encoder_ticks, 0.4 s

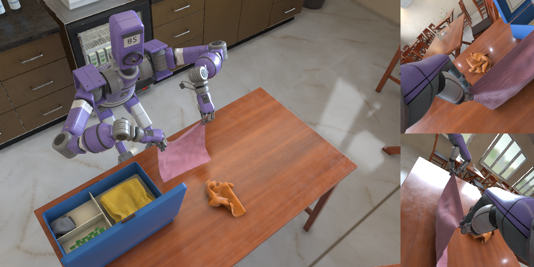R joints 110 51 -51 109 98 -66 -11, 528 -84 206, 12 25 -96, 40 88 28, 0, tips 13 41 126, 22 50 126, 3 48 127, -13 47 122. L joints 142 61 -84 123 73 -74 52, 528 163 205, 11 -2 -99, -96 24 -11, 0, tips 14 -41 125, 22 -50 125, 4 -44 124, -12 -47 121. Torso joints 263. Base. Camera 1401 -586 1486, -49 41 -77, 61 79 3
3304,2628,1466,3288,3167,1300,1923,0,13,41,126,22,50,126,3,48,127,-13,47,122,3659,2736,1090,3450,2884,1207,2640,0,14,-41,125,22,-50,125,4,-44,124,-12,-47,121,263,0,0,2048

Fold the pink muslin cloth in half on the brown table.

3276,2686,1438,3401,3140,1335,1982,0,17,57,120,20,40,122,4,43,124,-13,48,122,3641,2779,1077,3549,2865,1195,2697,0,16,-54,120,20,-41,122,4,-43,123,-12,-47,121,262,0,0,2048
